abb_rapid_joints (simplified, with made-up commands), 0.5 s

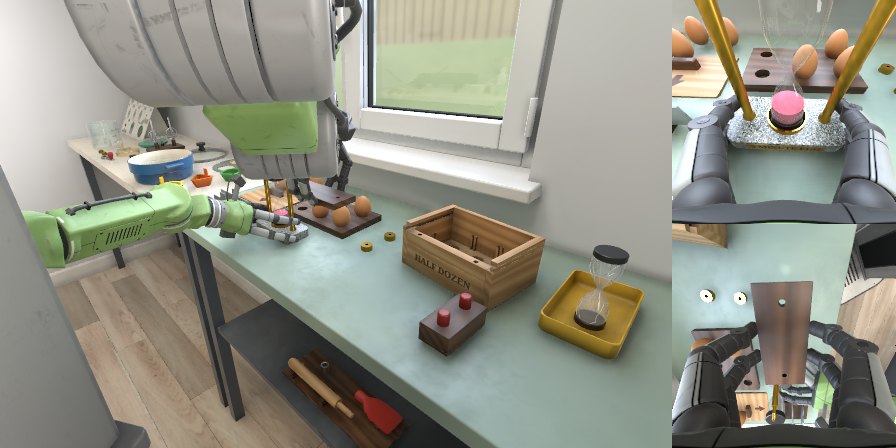R joints -14 -33 80 65 124 143 -11, 427 -114 153, 1 0 -100, -85 53 -1, 51, tips 19 -34 146, 18 33 146, -18 33 146, -18 -34 146. L joints -9 -12 -1 93 60 -31 39, 533 39 30, 77 -47 -42, -52 -85 0, 102, tips 18 63 149, 18 -55 151, -18 -72 147, -18 79 143. Torso joints 823. Base. Camera -190 -322 390, 87 25 -43, 26 -96 -4
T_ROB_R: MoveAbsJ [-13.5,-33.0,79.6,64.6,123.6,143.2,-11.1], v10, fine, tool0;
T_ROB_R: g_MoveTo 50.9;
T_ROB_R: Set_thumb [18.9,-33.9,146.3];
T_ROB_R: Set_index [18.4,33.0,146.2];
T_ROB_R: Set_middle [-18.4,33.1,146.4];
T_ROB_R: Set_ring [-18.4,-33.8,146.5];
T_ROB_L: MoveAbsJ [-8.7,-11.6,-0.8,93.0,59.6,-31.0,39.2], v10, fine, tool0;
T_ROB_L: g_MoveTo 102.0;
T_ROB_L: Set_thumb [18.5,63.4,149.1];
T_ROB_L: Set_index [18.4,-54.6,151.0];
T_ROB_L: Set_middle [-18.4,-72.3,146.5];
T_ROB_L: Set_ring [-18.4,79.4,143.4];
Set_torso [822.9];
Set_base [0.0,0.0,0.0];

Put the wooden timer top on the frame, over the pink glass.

T_ROB_R: MoveAbsJ [-18.1,-21.3,86.3,49.9,115.5,153.3,-14.2], v200, fine, tool0;
T_ROB_R: g_MoveTo 35.7;
T_ROB_R: Set_thumb [18.9,-23.6,144.2];
T_ROB_R: Set_index [18.4,18.7,143.1];
T_ROB_R: Set_middle [-18.4,18.9,143.4];
T_ROB_R: Set_ring [-18.4,-18.6,143.3];
T_ROB_L: MoveAbsJ [-8.6,-11.5,-0.9,92.9,59.9,-31.0,38.9], v10, fine, tool0;
T_ROB_L: g_MoveTo 86.8;
T_ROB_L: Set_thumb [18.5,59.5,149.9];
T_ROB_L: Set_index [18.4,-37.1,152.0];
T_ROB_L: Set_middle [-18.4,-48.3,151.5];
T_ROB_L: Set_ring [-18.4,44.4,152.3];
Set_base [0.0,0.1,0.0];
